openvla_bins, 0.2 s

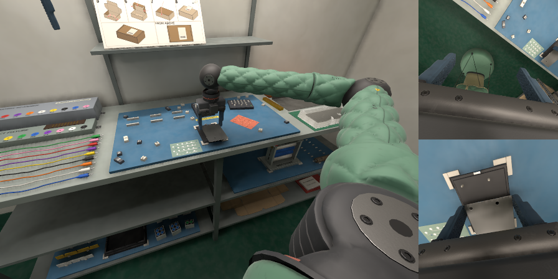R 6 -63 769, -1 80 60, 95 -18 25, 81. L -352 -207 314, 0 80 60, 77 -38 51, 110. Base. Camera 460, 0 -80 -60

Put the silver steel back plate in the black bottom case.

125 125 133 128 128 128 178 128 128 128 128 128 128 255 128 128 128
